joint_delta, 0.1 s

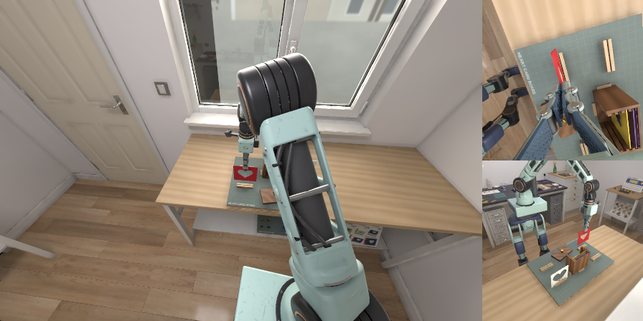R joints -39 39 -20 92 16 52 98, 519 230 199, 1 0 -100, 100 9 1, 1. Torso joints 429. Base. Camera -1 151 767, 69 14 -71, 19 -98 0

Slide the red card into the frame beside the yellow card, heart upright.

R503467488470485564503499 B500500500
